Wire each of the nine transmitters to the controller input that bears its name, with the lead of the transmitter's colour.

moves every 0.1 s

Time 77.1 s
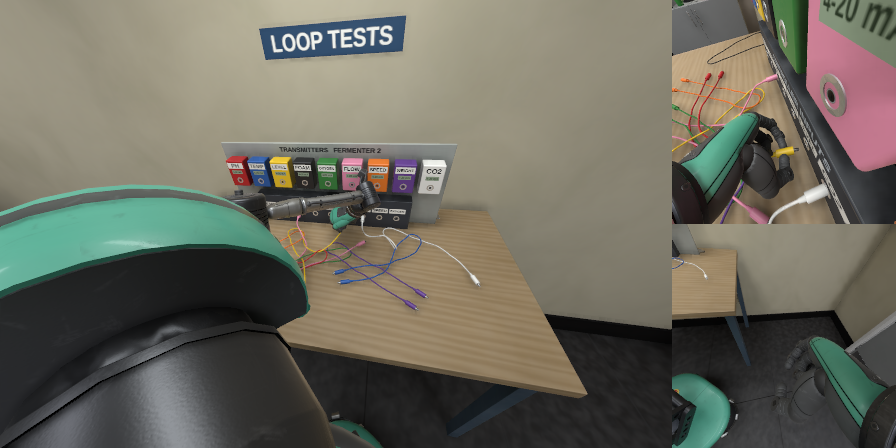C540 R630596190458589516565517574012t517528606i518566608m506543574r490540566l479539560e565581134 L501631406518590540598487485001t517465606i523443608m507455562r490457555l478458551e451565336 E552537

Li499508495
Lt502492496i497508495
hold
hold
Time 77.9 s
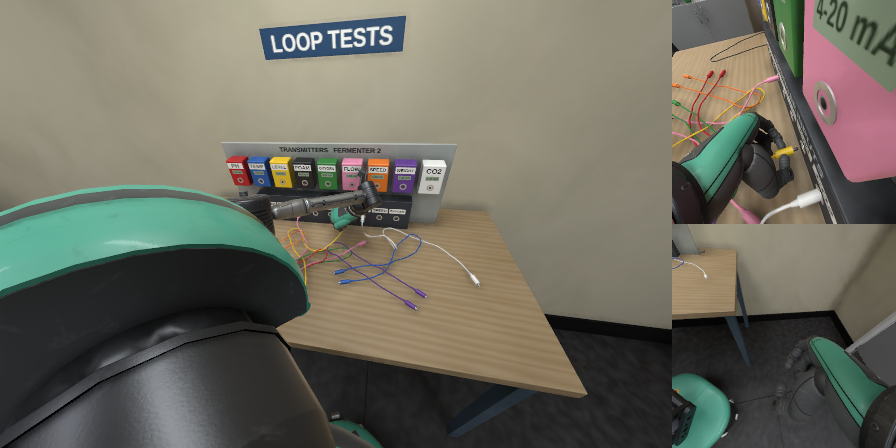C540 R630596190458589516565517574012t517528606i518566608m506543574r490540566l479539560e565580134 L501631408516589543599487490001t517465606i518443608m507455562r490457555l478458551e453566336 E552537

L501500505
L501499506
L502499506
L501499505
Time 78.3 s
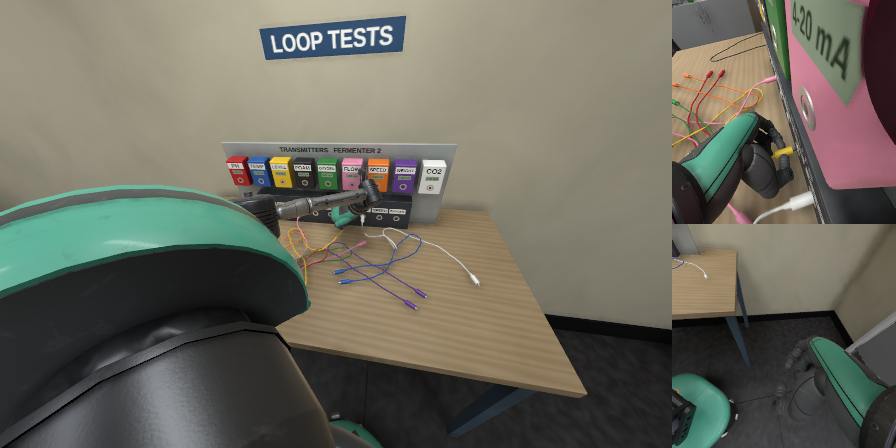C540 R630596190458589516565517574012t517528606i518566608m506543574r490540566l479539560e565581134 L502631410516589543599487491001t517465606i518443608m507455562r490457555l478458551e456567336 E552537

L501500504t503491496
Lt503489495i502510494
L500501503t503488493i502512493
Lt503486492i503513492
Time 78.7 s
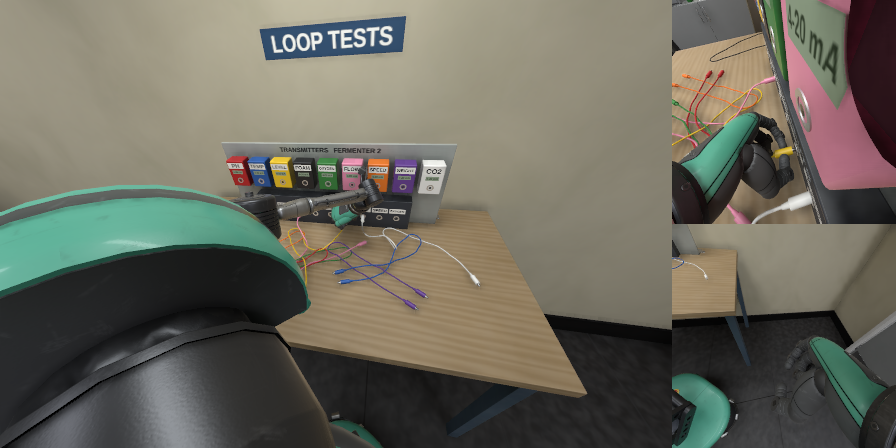C540 R630596190458589516565517574012t517528606i518566608m506543574r490540566l479539560e565581134 L502631411516589543599487491001t517464606i524443609m507455562r490457555l478458551e456567336 E552537

Lt503484491i501515490
Lt504483490i499517488
L500500500500500500500t504485492i502515491
Lt504487493i502512493
